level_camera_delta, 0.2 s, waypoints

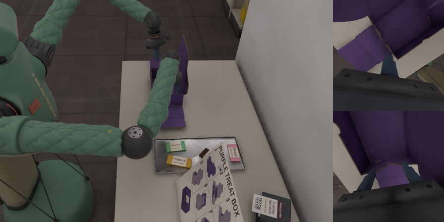R 60 1011 1144, 0 100 0, 99 0 11, 75. L -9 975 1389, 11 97 -22, -66 -10 -75, 0. Base. Camera 1103, 3 71 71, 100 -5 0

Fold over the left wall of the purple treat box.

R500507500500500501501 L509510565507468508500 B500500500
